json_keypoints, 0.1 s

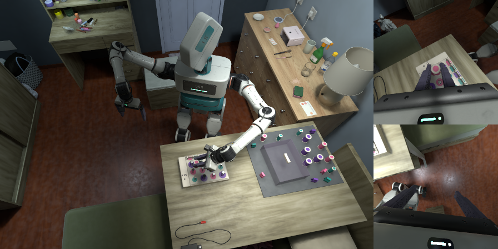R 381 -356 252, 0 0 -100, 0 -100 0, 128. L 559 68 174, -1 -58 -81, -100 0 1, 29. Base. Camera 1007 124 1375, -49 -12 -86, -22 98 -1
{"right": {"points": [381.0, -355.4, 371.5, 381.2, -281.6, 251.4, 381.0, -429.6, 251.6]}, "left": {"points": [560.3, 138.5, 271.8, 534.0, 68.4, 174.7, 583.5, 68.2, 174.1]}, "base": [0.0, 0.0, 0.000]}

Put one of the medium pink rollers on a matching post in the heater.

{"right": {"points": [380.9, -355.4, 371.6, 381.1, -281.4, 251.6, 380.9, -429.4, 251.6]}, "left": {"points": [574.8, 127.0, 257.1, 554.8, 56.7, 159.9, 594.5, 56.8, 159.8]}, "base": [-0.1, 0.0, 0.000]}
